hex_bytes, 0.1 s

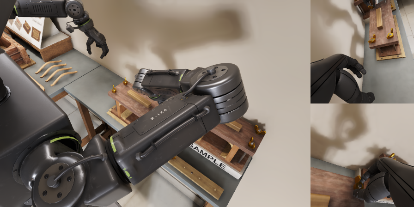R 61 604 538, -3 100 2, 90 1 43, 5, tips 13 27 105, 13 52 105, 5 37 53, -8 35 47, -18 35 43. L -247 527 775, -25 97 1, -97 -25 6, 40, tips 13 -13 104, 20 -65 105, 5 -66 105, -9 -34 55, -18 -33 50. Base. Camera 761, 2 74 68, 100 -3 0

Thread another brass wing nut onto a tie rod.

800800800800800800EB87E37408367E98B28358008008008008008008008008008008008008008008007FA800800800800800800800800800800800800800800800800800800
